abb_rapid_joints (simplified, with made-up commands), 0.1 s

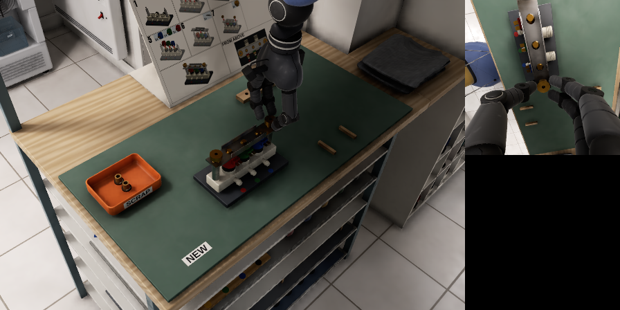R joints 135 18 -139 114 -46 24 -163, 714 -95 130, 4 -1 -100, 94 -33 4, 21, tips 0 -22 177, 15 22 178, -15 21 178. Torso joints 605. Base. Camera 298 534 785, 44 -54 -72, -75 -66 4
MoveAbsJ [134.7,17.6,-138.9,113.7,-45.6,24.4,-162.7], v10, fine, tool0;
g_MoveTo 20.7;
Set_thumb [0.0,-21.9,176.5];
Set_index [15.2,21.6,177.6];
Set_middle [-15.2,21.1,177.6];
Set_torso [605.4];
Set_base [0.0,0.0,0.0];

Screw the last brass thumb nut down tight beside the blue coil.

MoveAbsJ [133.5,18.3,-137.2,113.6,-47.9,23.8,-163.7], v80, fine, tool0;
g_MoveTo 13.1;
Set_thumb [0.0,-16.9,176.6];
Set_index [15.2,17.6,177.6];
Set_middle [-15.2,17.1,177.6];
Set_torso [604.5];
Set_base [0.0,-0.1,0.0];
